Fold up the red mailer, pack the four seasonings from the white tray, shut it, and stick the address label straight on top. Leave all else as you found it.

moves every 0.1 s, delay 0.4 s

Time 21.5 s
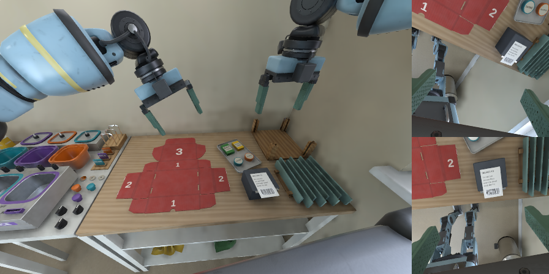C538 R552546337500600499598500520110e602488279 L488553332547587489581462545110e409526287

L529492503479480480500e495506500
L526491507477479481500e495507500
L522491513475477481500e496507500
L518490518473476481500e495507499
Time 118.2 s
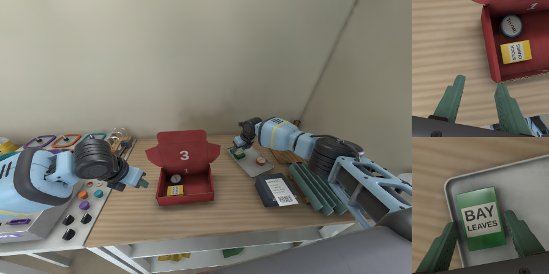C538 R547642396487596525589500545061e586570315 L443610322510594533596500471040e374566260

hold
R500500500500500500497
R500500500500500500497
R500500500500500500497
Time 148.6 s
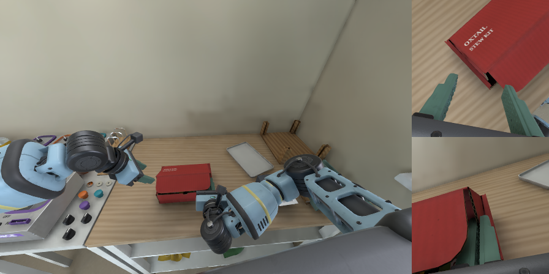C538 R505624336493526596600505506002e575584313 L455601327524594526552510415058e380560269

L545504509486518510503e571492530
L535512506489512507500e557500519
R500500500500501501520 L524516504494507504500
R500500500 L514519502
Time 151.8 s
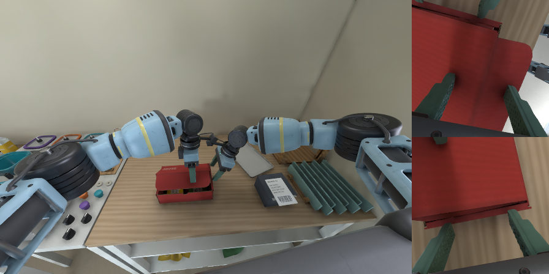C538 R509627347458591495489500599069e596551315 L489611333502598483510482402064e428558295

R499517499 L499504499507501501500
R499517499 L499506501514500501495
R500514500 L499507501518500502500
L499508502518500502495
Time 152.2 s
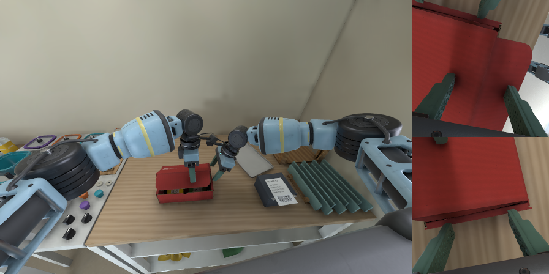C538 R509629347458591495489500599069e595553315 L489611333502598483510483402063e427558295

L499509503518500502500
L499508504519500502494
L499507504519500502500
L499506504518500502494
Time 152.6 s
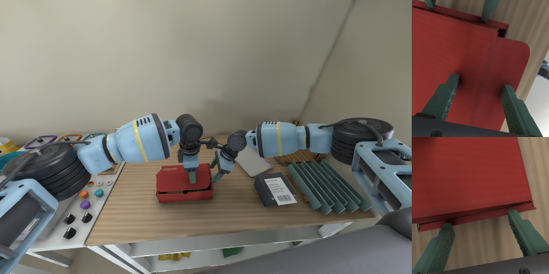C537 R508632348456590496489500599069e595555316 L489614334499600504509504401051e421558294

L499507505518500502495
L499507505518500502500e498501500
L499509504517500502500e500502500
L499511502514500502506
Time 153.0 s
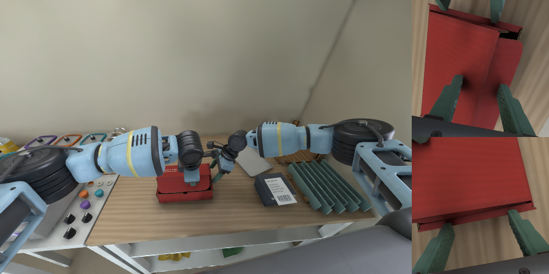C538 R508631348456590495489500599069e595555316 L489617334497595532509532406041e417559293

L499512500
L499511498498499500510
L499509496488499499500
L499506494480500498511
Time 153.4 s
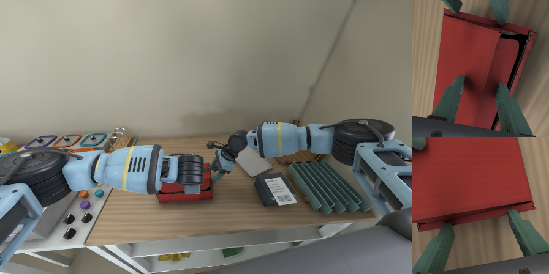C538 R508631347456590495489500599069e595555315 L489620333495584554508554416047e417560293

L500506492475500498500
L500507491474500498506
L501510491477500498500
L501514493481500498500
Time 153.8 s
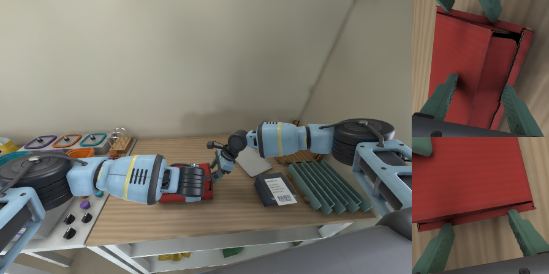C538 R508631347456590495489500599069e595555315 L489624331495588548509548413064e416562292

L501514495488500499500
L500513498
L500508500
hold
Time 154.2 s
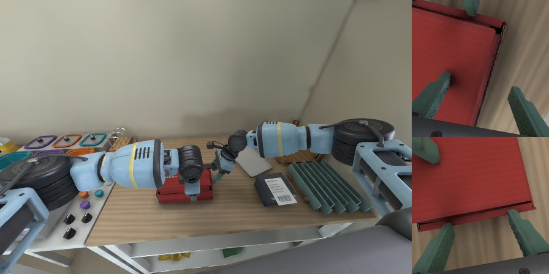C538 R508631347456590495489500599069e595555315 L489627327498599516510516402075e418565292

hold
R501500499 L499489502
R503485500e502486500 L498476502e496484502
R508468502504499499500 L492463501500499500500e490477501
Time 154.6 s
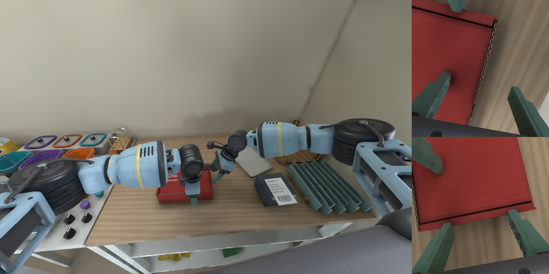C538 R508631347456590495489500599069e595554315 L489631326499600509510509401075e419567292

R515459503508499499496 L485459499500497499494e483477497
R516469504514498499500 L475467499501490496500
R514480507521497500494 L467476502502483494492
R512489509525497500500 L464487504502478493500
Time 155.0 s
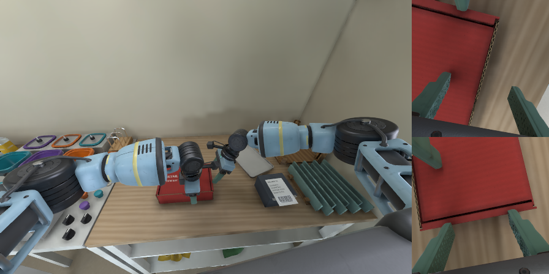C538 R509626346458590496489499599069e598549313 L489624325499600509510509401075e417561291

R511491510527497500496e518491488 L465492504502477492493
R511493508527497501500e518500488 L466495503503477492500
R511493507527496501500e522519486 L466495504503477492500
R513495506528496500495e525535482 L467495504503476492493
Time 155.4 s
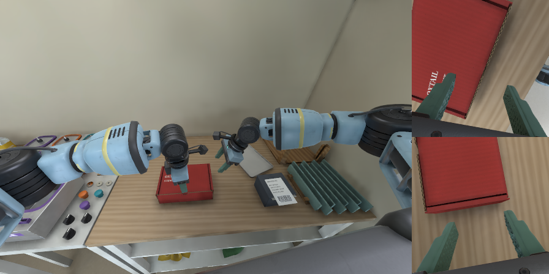C538 R516614349458589518486474596060e607542308 L477610326503599512528510405062e402556287

R516496506529497500500e527542477 L466494505503476492500
R520497504529497501495e527542471 L465494505503476492492
R525502500527497500500e527538466 L467496503502478492500
R528503496525497500500e526531463 L470495504503480493500
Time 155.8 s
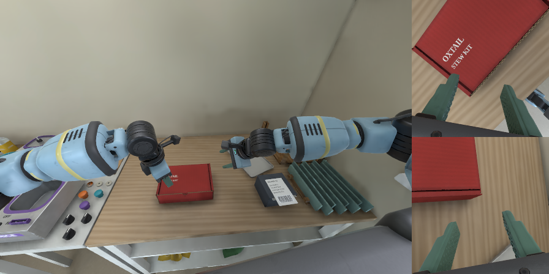C538 R521610353454572553481434573051e617549302 L460607328511597520565508424048e388558277

R525505495520498500500e520523468 L475497503502483495500
R514504497511499500500e510512482 L487499501501491497500
hold
hold
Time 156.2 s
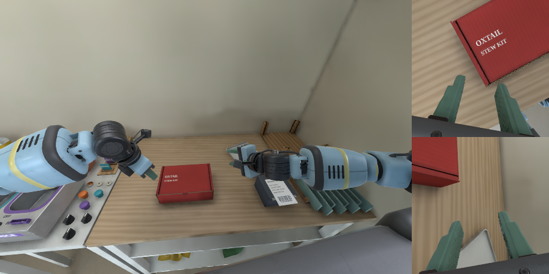C538 R531610353451545574480411540046e629564288 L446604330514595529587502450040e377558266

hold
hold
hold
R501501499
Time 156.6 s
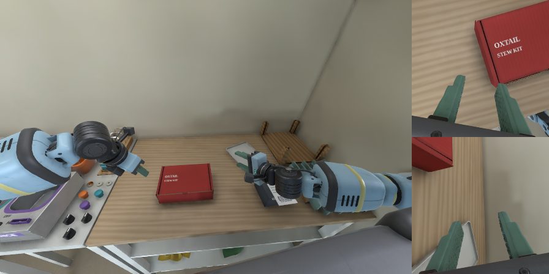C538 R534610352450537578480407531046e631567283 L442603330515594531591500458040e375558264

hold
L501500500
R500500500
hold
hold
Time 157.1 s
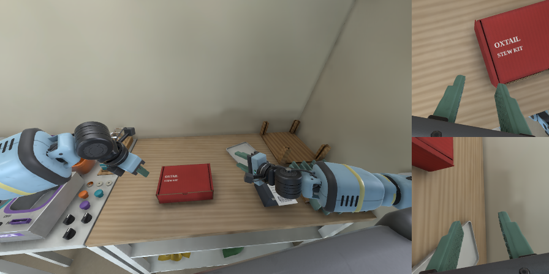C538 R535610352450537578480407531046e631567283 L442603330515594531591500457040e375558264

B497500494
B491501480
B484502464
B477502450
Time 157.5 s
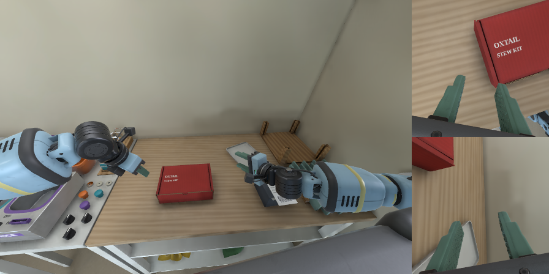C538 R535610352450537578480407531046e631567283 L443603330515594531590500457040e375558264

B473502440
B470503434
B469504431
B470504433
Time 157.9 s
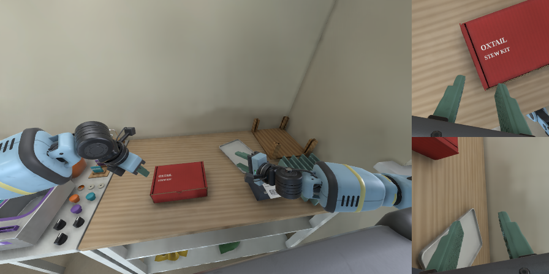C538 R535610352450538578480407532046e632567283 L443604330515594531590500457040e375558264

B473503440
B477502449
B484502463
B491501478
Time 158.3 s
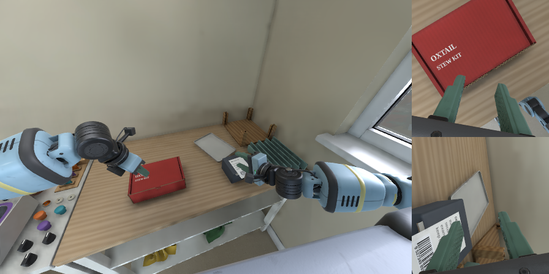C538 R535610352450537578480407531046e631567283 L443603330514594531590500457040e375558264

hold
hold
hold
hold
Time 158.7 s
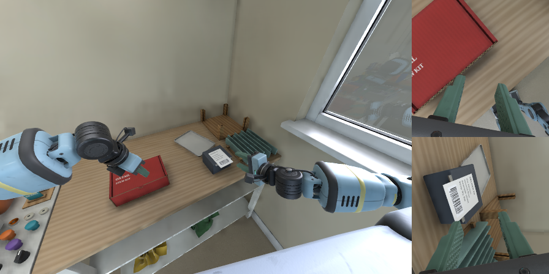C538 R535610352450537578480407531046e631567284 L443603330514594531591500458040e375558264

L500500499
hold
hold
R491515508
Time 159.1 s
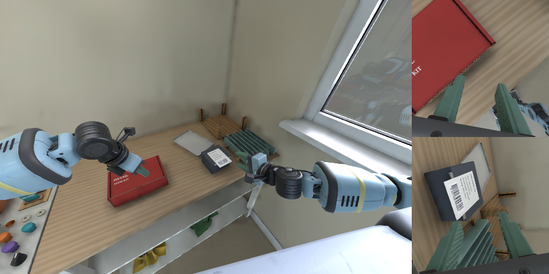C538 R535611352450537578480407532046e631567283 L443603330515594531590500457040e375558264

R482530516
R479534518
R482528517
R487518513
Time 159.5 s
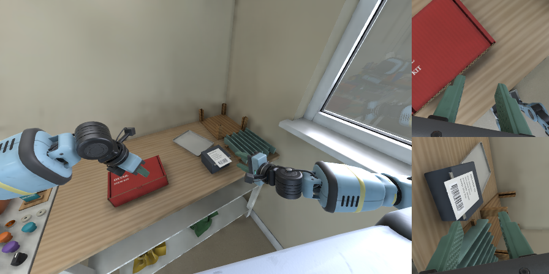C538 R533613354450537578480407531046e630569285 L442603330515594531591500457040e375558264

R492509510
R494505509
R494505509
R496503506
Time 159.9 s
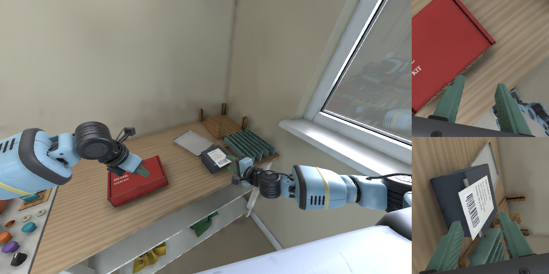C538 R525625361450537578480407531046e621578291 L443604330515594531591500457040e375558264

hold
hold
R501500500500500500460
R500500500500500500460
